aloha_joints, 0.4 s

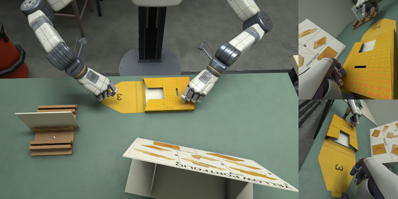R joints 64 53 -58 90 98 -72 -40, 573 -238 42, 0 0 -100, 35 94 1, 30, tips 16 16 107, 16 78 108, 6 44 75, -10 41 66, -21 40 59. L joints 47 42 -48 103 66 -53 -5, 588 104 15, 17 -21 -96, -62 74 -27, 30, tips 16 -16 107, 16 -78 108, 6 -44 74, -10 -40 66, -22 -39 60. Torso joints 565. Camera 1067 -108 832, -50 5 -86, 5 100 3
[0.828, 0.736, -0.841, 1.804, 1.152, -0.921, -0.082, 0.31, 0.016, -0.016, 0.107, 0.016, -0.078, 0.108, 0.006, -0.044, 0.074, -0.010, -0.040, 0.066, -0.022, -0.039, 0.060, 1.122, 0.929, -1.006, 1.570, 1.715, -1.252, -0.706, 0.31, 0.016, 0.016, 0.107, 0.016, 0.078, 0.108, 0.006, 0.044, 0.075, -0.010, 0.041, 0.066, -0.021, 0.040, 0.059, 0.565]

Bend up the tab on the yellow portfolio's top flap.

[0.828, 0.734, -0.844, 1.800, 1.150, -0.922, -0.083, 0.32, 0.016, -0.016, 0.107, 0.015, -0.079, 0.108, 0.006, -0.044, 0.074, -0.010, -0.040, 0.066, -0.021, -0.039, 0.060, 1.093, 0.906, -1.007, 1.504, 1.742, -1.281, -0.858, 0.31, 0.016, 0.016, 0.107, 0.015, 0.078, 0.108, 0.006, 0.044, 0.074, -0.010, 0.041, 0.066, -0.021, 0.040, 0.059, 0.565]
